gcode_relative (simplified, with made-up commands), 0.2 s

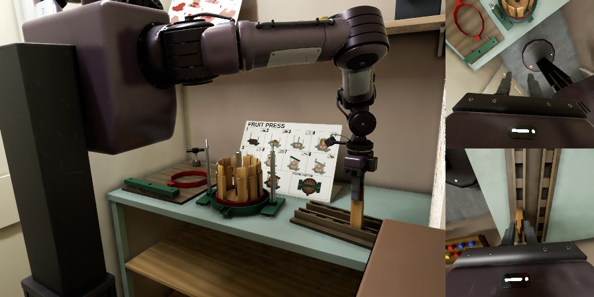R 507 -438 138, 0 0 -100, 99 -13 0, 20. L 332 136 479, 0 0 -100, -63 -78 0, 34. Base. Camera -394 -600 495, 80 55 -23, 55 -83 -5

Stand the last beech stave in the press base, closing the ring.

T1 G91 G1 X-0.4 Y-0.1 Z-0.1 A0.0 B-0.2 C0.0 S0.0
